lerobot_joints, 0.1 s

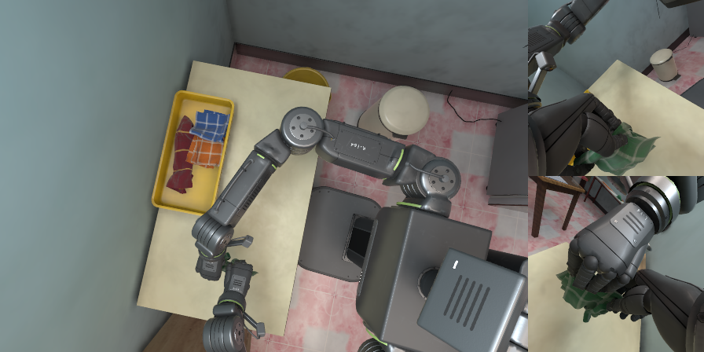R joints 91 10 -87 81 106 -58 -26, 488 129 186, 0 2 -100, -4 100 2, 0, tips 15 40 105, 17 52 105, 4 43 107, -10 40 102, -23 42 91. L joints 84 59 -78 120 108 -65 -30, 413 130 186, 0 2 -100, -4 100 2, 0, tips 13 -26 103, 18 -39 104, 3 -37 105, -11 -38 103, -23 -40 92. Torso joints 660. Base. Camera 417 -69 995, 2 -7 -100, -96 -27 0
{"right_j1.pos": 90.9, "right_j2.pos": 10.3, "right_j3.pos": -87.2, "right_j4.pos": 81.1, "right_j5.pos": 105.5, "right_j6.pos": -57.7, "right_j7.pos": -25.5, "right_grip.pos": 0, "right_thumb_x.pos": 15.4, "right_thumb_y.pos": 40.2, "right_thumb_z.pos": 104.6, "right_index_x.pos": 16.8, "right_index_y.pos": 52.4, "right_index_z.pos": 105.3, "right_middle_x.pos": 3.7, "right_middle_y.pos": 43.0, "right_middle_z.pos": 106.5, "right_ring_x.pos": -10.3, "right_ring_y.pos": 40.5, "right_ring_z.pos": 102.4, "right_little_x.pos": -23.5, "right_little_y.pos": 42.3, "right_little_z.pos": 91.5, "left_j1.pos": 84.3, "left_j2.pos": 59.4, "left_j3.pos": -78.2, "left_j4.pos": 120.1, "left_j5.pos": 107.8, "left_j6.pos": -65.4, "left_j7.pos": -29.7, "left_grip.pos": 0, "left_thumb_x.pos": 12.8, "left_thumb_y.pos": -26.3, "left_thumb_z.pos": 103.5, "left_index_x.pos": 17.6, "left_index_y.pos": -38.9, "left_index_z.pos": 104.3, "left_middle_x.pos": 2.5, "left_middle_y.pos": -37.4, "left_middle_z.pos": 105.0, "left_ring_x.pos": -10.5, "left_ring_y.pos": -37.9, "left_ring_z.pos": 102.5, "left_little_x.pos": -23.1, "left_little_y.pos": -39.5, "left_little_z.pos": 91.5, "t1.pos": 660.3, "forward.pos": 0.0, "left.pos": 0.0, "turn_left.pos": 0.0}

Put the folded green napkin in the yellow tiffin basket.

{"right_j1.pos": 90.7, "right_j2.pos": 10.4, "right_j3.pos": -87.1, "right_j4.pos": 80.8, "right_j5.pos": 105.7, "right_j6.pos": -57.8, "right_j7.pos": -26.0, "right_grip.pos": 0, "right_thumb_x.pos": 16.8, "right_thumb_y.pos": 69.7, "right_thumb_z.pos": 88.5, "right_index_x.pos": 16.6, "right_index_y.pos": 36.3, "right_index_z.pos": 99.3, "right_middle_x.pos": 4.2, "right_middle_y.pos": 31.6, "right_middle_z.pos": 100.1, "right_ring_x.pos": -10.3, "right_ring_y.pos": 41.4, "right_ring_z.pos": 102.6, "right_little_x.pos": -23.3, "right_little_y.pos": 42.4, "right_little_z.pos": 91.3, "left_j1.pos": 84.3, "left_j2.pos": 59.0, "left_j3.pos": -78.3, "left_j4.pos": 119.7, "left_j5.pos": 107.7, "left_j6.pos": -65.4, "left_j7.pos": -29.7, "left_grip.pos": 0, "left_thumb_x.pos": 15.7, "left_thumb_y.pos": -52.2, "left_thumb_z.pos": 92.3, "left_index_x.pos": 15.5, "left_index_y.pos": -24.3, "left_index_z.pos": 96.5, "left_middle_x.pos": 4.3, "left_middle_y.pos": -30.2, "left_middle_z.pos": 100.9, "left_ring_x.pos": -10.5, "left_ring_y.pos": -38.3, "left_ring_z.pos": 102.1, "left_little_x.pos": -22.8, "left_little_y.pos": -39.8, "left_little_z.pos": 91.3, "t1.pos": 660.3, "forward.pos": 4.3, "left.pos": -3.1, "turn_left.pos": 0.0}
